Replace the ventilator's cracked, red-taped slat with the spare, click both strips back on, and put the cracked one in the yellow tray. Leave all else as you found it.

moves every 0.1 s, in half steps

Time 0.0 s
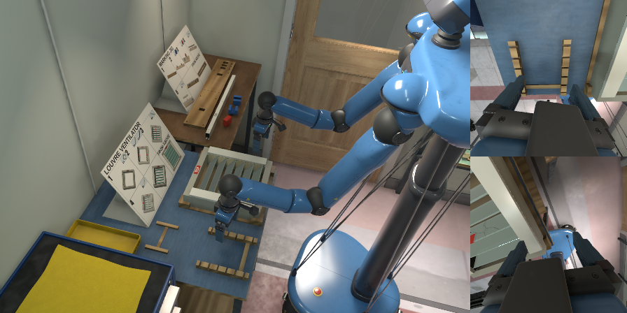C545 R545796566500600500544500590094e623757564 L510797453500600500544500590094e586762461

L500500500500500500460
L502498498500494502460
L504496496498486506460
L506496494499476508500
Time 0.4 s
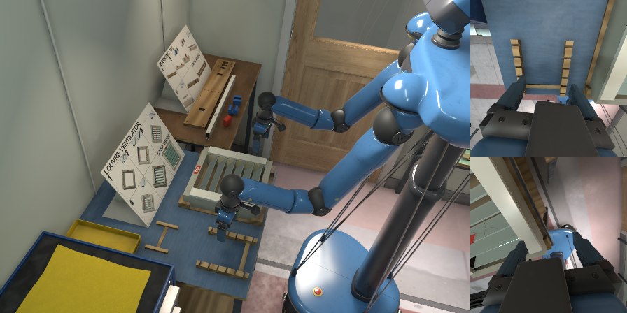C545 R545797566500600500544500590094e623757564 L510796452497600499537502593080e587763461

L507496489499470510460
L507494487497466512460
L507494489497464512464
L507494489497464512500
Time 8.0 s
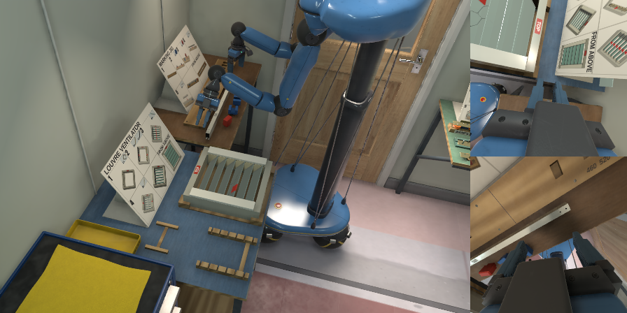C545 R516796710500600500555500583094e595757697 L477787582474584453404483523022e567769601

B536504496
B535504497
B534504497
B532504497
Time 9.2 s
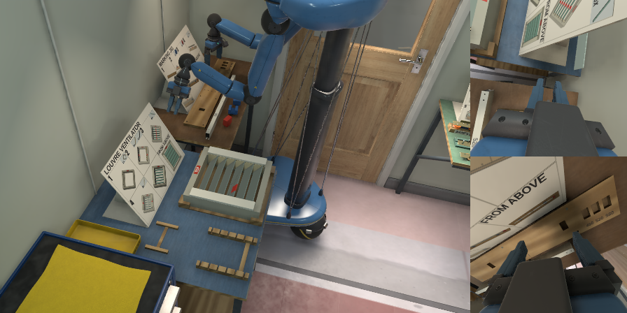C545 R487797729500600500557500582094e564757714 L445787601473584453405483525022e535769619

B508501499
hold
hold
hold
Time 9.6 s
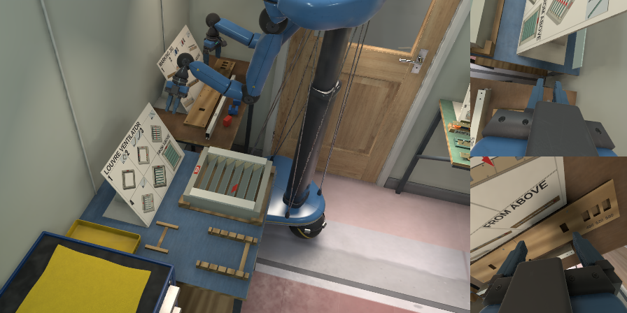C545 R486797729500600500557500582094e562757715 L444787602473584453405483525022e533769620

hold
hold
hold
hold
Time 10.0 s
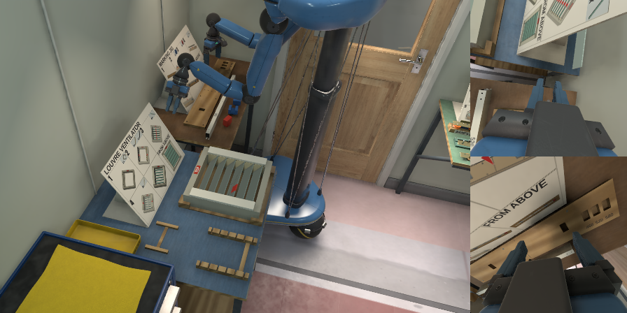C545 R486796729500600500557500582094e562757715 L444787602473584453405483525022e533769620

R500494500e500494500 L500492500e500494500
R502478500e500478500 L502478500e500478500
R502460500e500464500 L502462500e500464500
R500452500e498458500 L502454500e498458500
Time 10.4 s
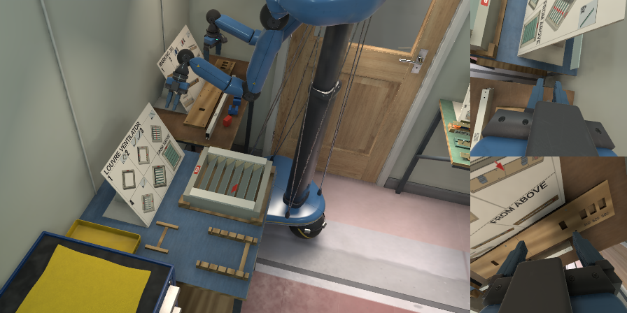C545 R486790729500600500557500582094e562753715 L444781602473584453405483525022e533765620

R500452500e498458500 L500452500e496458500
R500456500e500460500 L498456500e498460500
R500468500e502462500 L500468500e502460500
R500486500e502476500 L500484500e504474500
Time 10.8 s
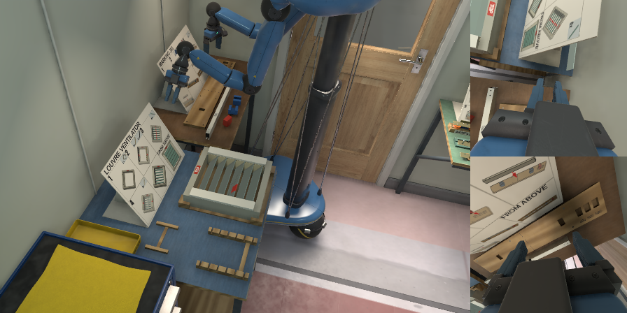C545 R486782729500600500557500582094e562743715 L444773602473584453405483525022e533756620

hold
hold
hold
hold
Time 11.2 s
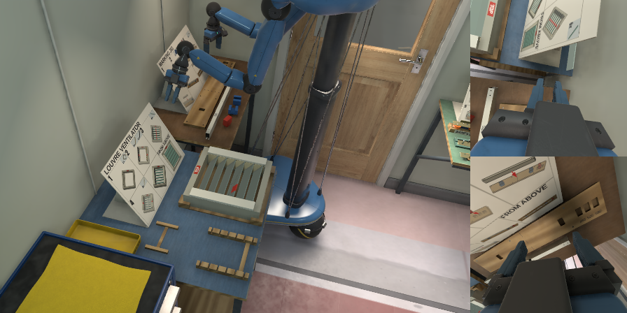C545 R486782729500600500557500582094e562743715 L444773602473584453405483525022e533755620

L481510491500500504505
L461522483503500508500
L440534475503498514500
L425542470503498516500
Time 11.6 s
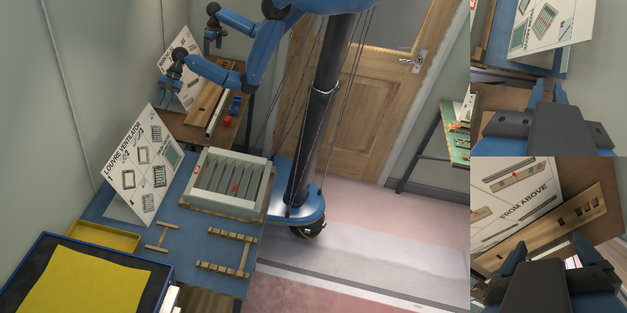C545 R486782729500600500557500582094e562743715 L434779597467583454406476524027e530754620

L421546468505500516505
L423548468505500516497
L429552465503500514500
L437558463503500512500
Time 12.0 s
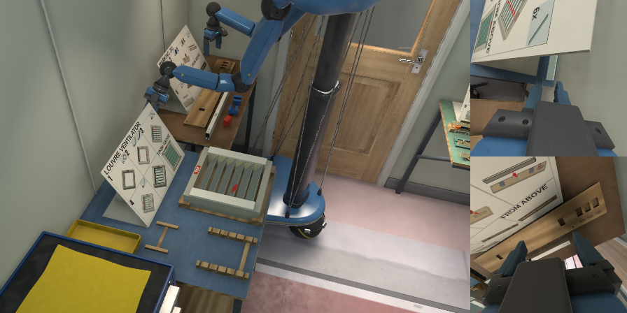C545 R486782729500600500557500582094e562743715 L417790590460580456409466522026e522752618

L445562462503500508507
L453562464500500506500
L466552471
L478538480
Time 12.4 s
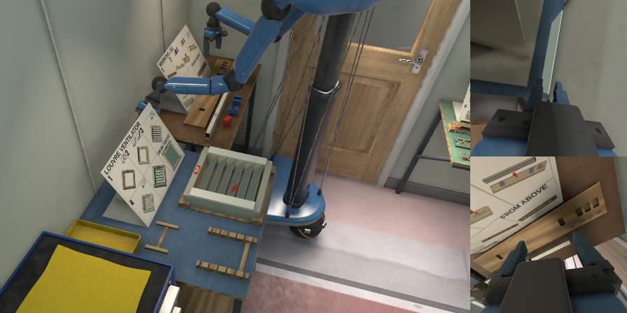C545 R486782729500600500557500582094e562743715 L408803582457579456410463522024e514750615

L489518489
hold
R502498500
hold
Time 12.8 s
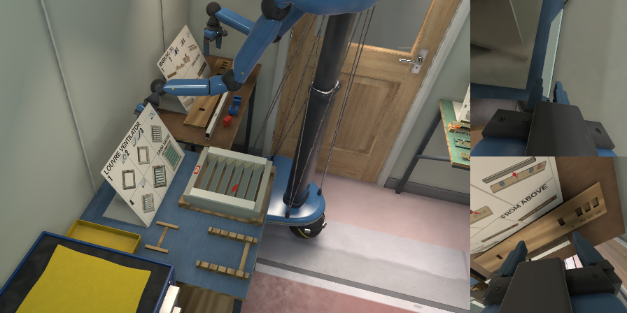C545 R486782729500600500557500582094e562743715 L408804581457579456410463522024e512749615

hold
hold
L491518491
L483534483
L480534481502500500500
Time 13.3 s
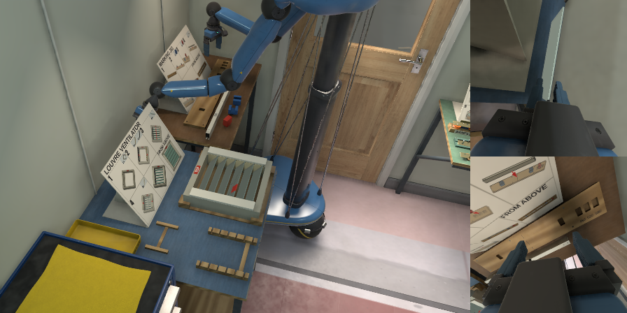C545 R486782729500600500557500582094e562743715 L406808580457579456410463522024e509747614

L485528485
L487524487
L489518489
L496510494
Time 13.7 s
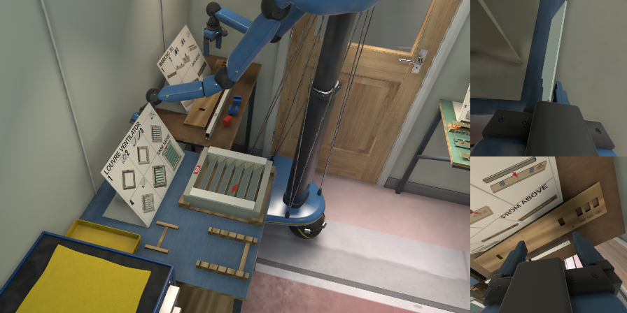C545 R486782729500600500557500582094e562743715 L402814577457579457410463522024e504745612

hold
hold
L500498500500500500476
hold
hold
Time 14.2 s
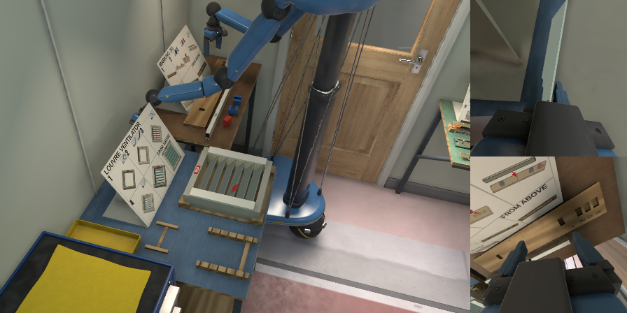C545 R486782729500600500557500582094e562743715 L402814576457579457410463522024e503744612

hold
hold
hold
hold
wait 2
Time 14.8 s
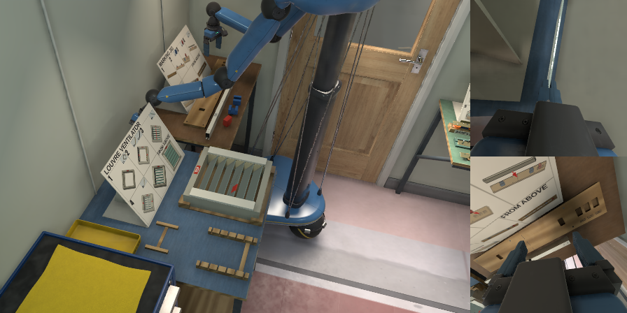C545 R486782729500600500557500582094e562743715 L402814576457580457410463522003e503744612

hold
L500496500
hold
L502498500
L502498500
hold
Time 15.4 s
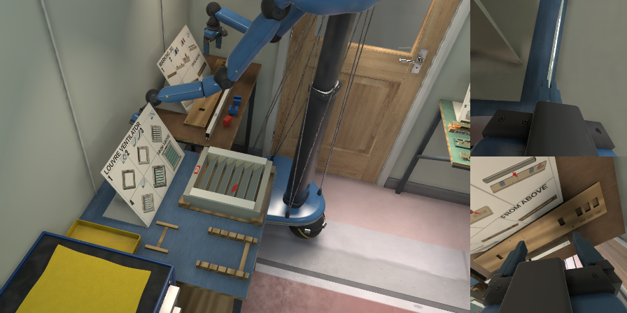C545 R486782729500600500557500582094e562743715 L402814576457580457410463522003e504744612

L502494500
L502476504
L503456510
L505440516
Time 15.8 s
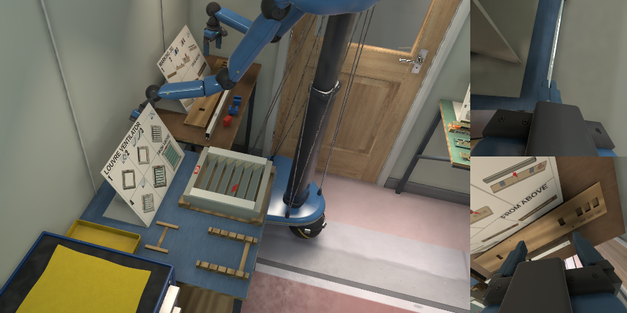C545 R486782729500600500557500582094e562743715 L403808578457580458410463522003e506746613

L508432519
L510424531
L511414539
L513410543
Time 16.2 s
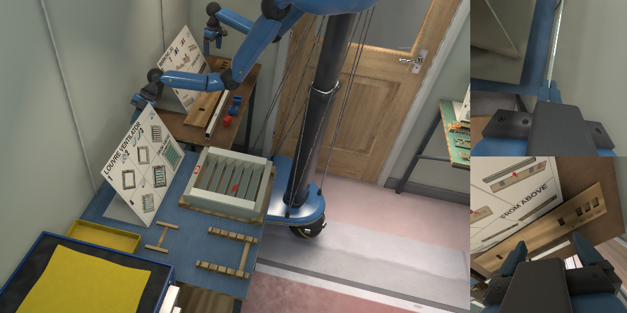C545 R486782729500600500557500582094e562743715 L405790585457580458410463522003e510748615

L514408545
L514406545
L513406543
L513408543
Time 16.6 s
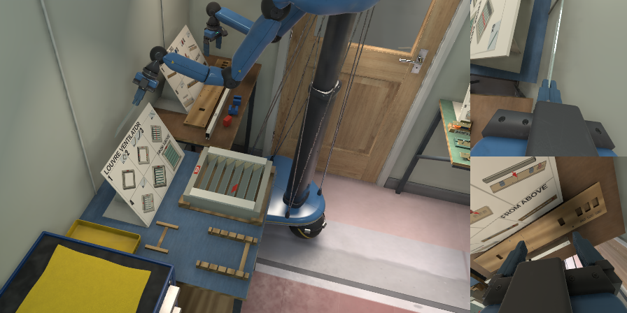C545 R486782729500600500557500582094e562743715 L408772594457580457410463522003e510748618

L515408543
L519406543
L525408540
L542416529
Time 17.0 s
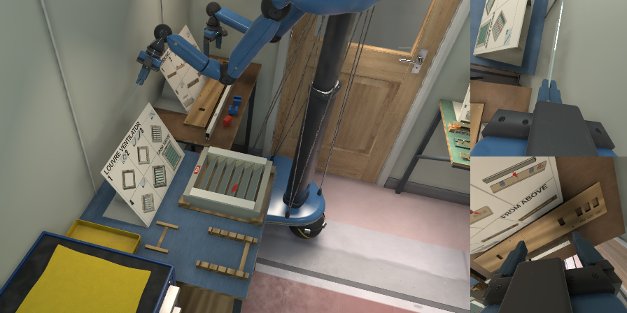C545 R486782729500600500557500582094e562743715 L413750604457580458410463522003e506746622

L557428516
L555448506
L544466499
L524484498
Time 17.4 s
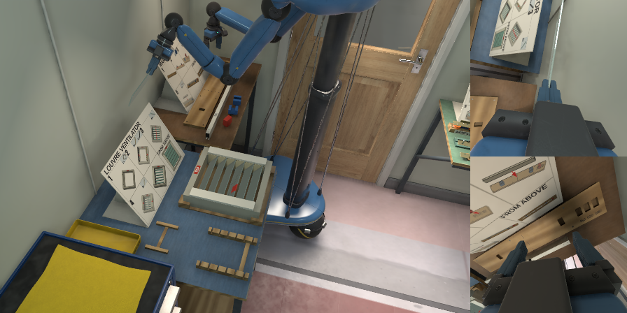C545 R486782729500600500557500582094e562743715 L424740605457580458410463522003e508747623

L506496500
hold
hold
hold
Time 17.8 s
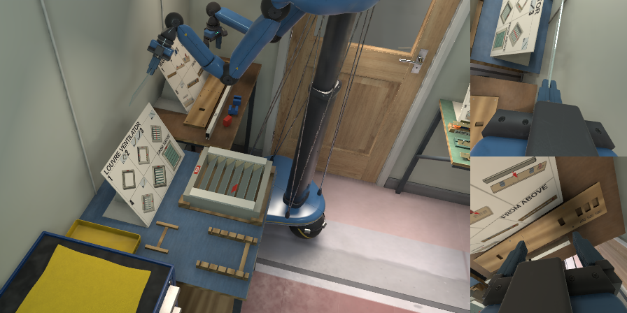C545 R486782729500600500557500582094e562743715 L424740605457580457410463522003e508747623

hold
B498500500
B491499499
B481497499
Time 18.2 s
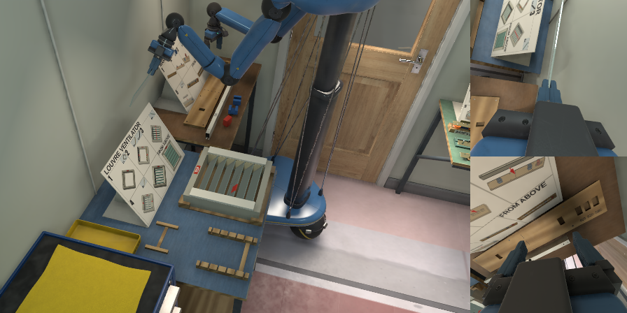C545 R488783728500600500557500582094e564743715 L426741605457580457410463522003e510747622

B472495499
B463494498
L512492495498502502500 B455493497
B448492497
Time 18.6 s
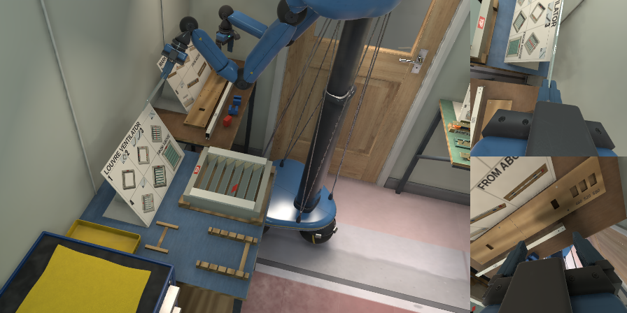C545 R505782721500600500558500582094e578743708 L442740598456579457410463523003e524747616

B442491497
L502498500 B438490496
B436490496
B434490496
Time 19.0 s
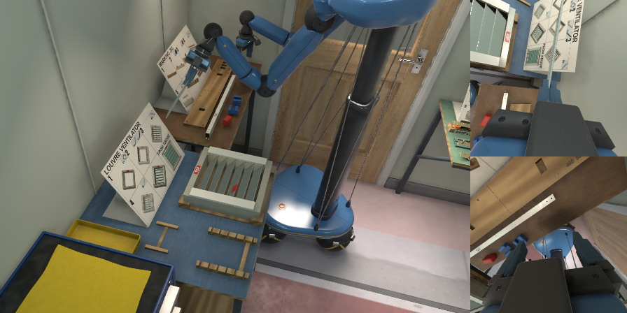C545 R531782710500600500559500581094e604743696 L467740587456579458410463524003e548747605

B433490496
B435490497
B438490497
B442491497
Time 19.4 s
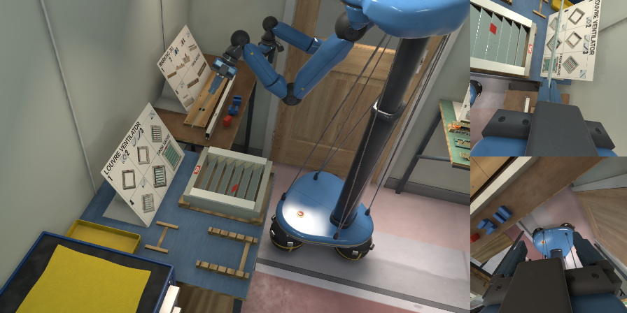C545 R558782697500600500560500580094e630743683 L492740575455579459411463525003e574747592

B448492497
B455493497
B463494497
B471496498
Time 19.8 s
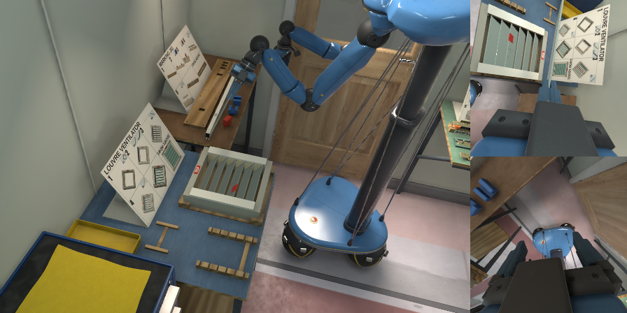C545 R575782689500600500560500580094e649743674 L509740568455579459411463526003e592747583

B481497499
B490498500
B497501500
B499505500
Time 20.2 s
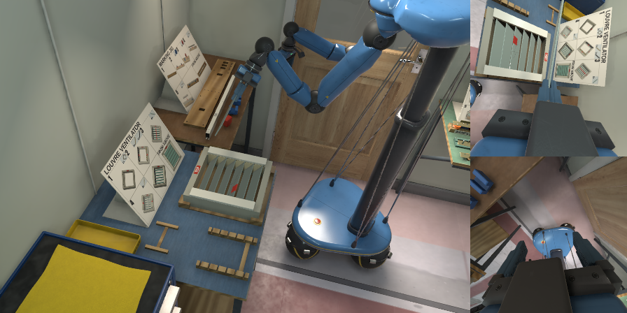C545 R578782688500600500560500580094e654743671 L512740566455579459411463526003e597747581

B498509500
B496513500
B494518499
B492522499
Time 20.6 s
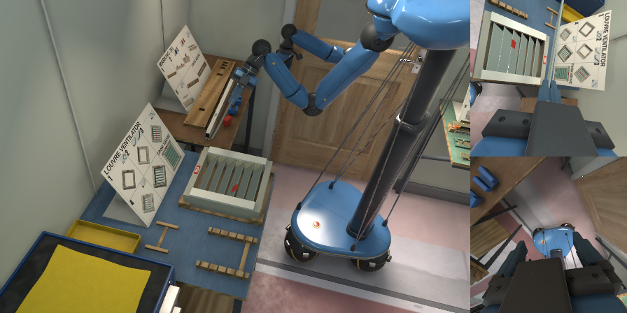C545 R576782682500600500560500580094e652743666 L509740560455579459411463526003e594747576

B491525499
B491529499
B490533499
B488536499
